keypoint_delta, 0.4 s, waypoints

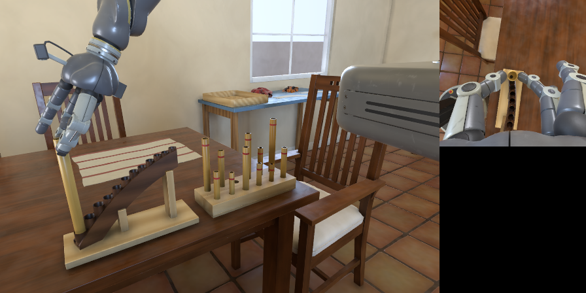R -308 146 495, -43 85 -31, -58 0 81, 21, tips 0 -25 176, 30 95 176, 0 20 178, -30 95 176. Camera 402, -1 32 95, 100 3 0

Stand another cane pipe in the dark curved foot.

R535476516499500493488500528t500491500i500523486m500511500r500523486
